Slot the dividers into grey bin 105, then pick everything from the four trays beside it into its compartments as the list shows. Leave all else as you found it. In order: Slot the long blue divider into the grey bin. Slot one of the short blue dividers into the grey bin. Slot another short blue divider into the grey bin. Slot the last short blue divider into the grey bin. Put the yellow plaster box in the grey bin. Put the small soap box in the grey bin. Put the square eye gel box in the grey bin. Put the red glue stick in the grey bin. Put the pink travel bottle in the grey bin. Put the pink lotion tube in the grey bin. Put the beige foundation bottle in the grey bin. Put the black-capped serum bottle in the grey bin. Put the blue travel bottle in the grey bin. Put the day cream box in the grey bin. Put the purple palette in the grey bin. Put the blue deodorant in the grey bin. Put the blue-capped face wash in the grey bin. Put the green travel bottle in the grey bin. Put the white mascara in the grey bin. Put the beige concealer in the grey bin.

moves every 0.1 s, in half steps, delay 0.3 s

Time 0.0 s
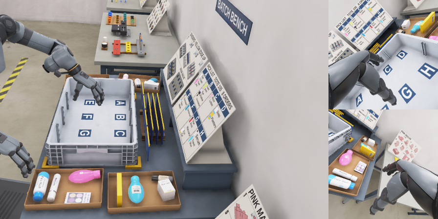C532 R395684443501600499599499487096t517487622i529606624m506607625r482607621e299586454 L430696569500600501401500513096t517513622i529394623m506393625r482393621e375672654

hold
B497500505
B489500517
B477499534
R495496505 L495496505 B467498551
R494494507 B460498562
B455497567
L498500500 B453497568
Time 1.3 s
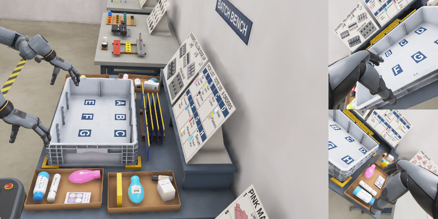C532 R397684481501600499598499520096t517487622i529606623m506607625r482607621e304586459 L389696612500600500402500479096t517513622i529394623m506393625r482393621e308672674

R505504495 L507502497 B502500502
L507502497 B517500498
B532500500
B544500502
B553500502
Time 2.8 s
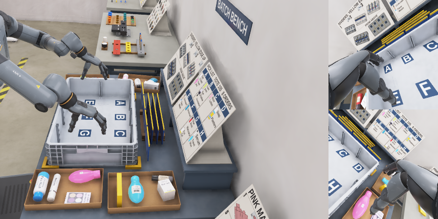C532 R444685499500600499597500526096t517487622i529606623m506607625r482607621e350586472 L428697630499600500404499473096t517513622i529394623m506393625r482393621e342672687

B543498448
B538498456
B525499471
hold
R485490503 L483490504
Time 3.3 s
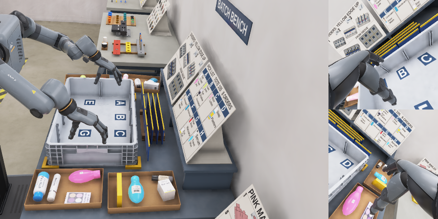C532 R449685483500600499599500511096t517487622i529606623m506607625r482607621e351586470 L453697614499600501401499488096t517513622i529394623m506393625r482393621e377672683

hold
hold
hold
hold
hold
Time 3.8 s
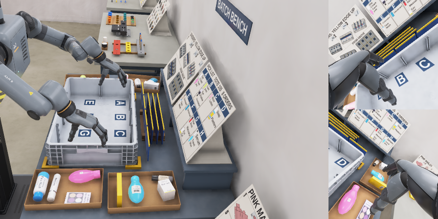C532 R447684481501600499600499509096t517487622i529606623m506607625r482607621e352586470 L453695612500600500400500490096t517513622i529394623m506393625r482393621e381672683

hold
hold
hold
R502504498 L502504498
R500512500e500512500 L500512500e500510500
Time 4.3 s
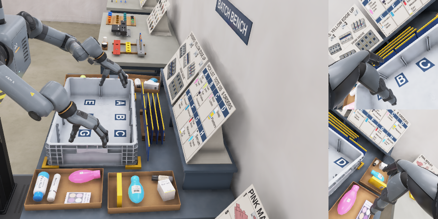C532 R448684481501600499600499509096t517487622i529606623m506607625r482607621e352586470 L454696612500600501400500490096t517513622i529394623m506393625r482393621e381672683

R498518500e500520500 L498518502e500520500
R500518502e500520502 L500518502e500522500
hold
R500502500
hold
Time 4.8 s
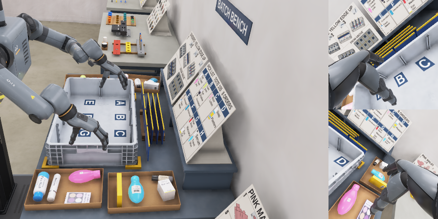C532 R448687481501600499600499509096t517487622i529606623m506607625r482607621e352588470 L454699612500600501400500490096t517513622i529394623m506393625r482393621e381674683

hold
L498502500
R502504500498500498500t500503501i500497501m500497500r500497500 L500502500t500497501i500503501m500503500r500503500
R507514497495496493500t500508502i499492501m500491500r501491500 L505500505t500492502i499508501m500509500r501509500
R513526495489492483500t500511501i499489501m500488500r501488500 L512500513t500489501i499511501m500512500r501512500
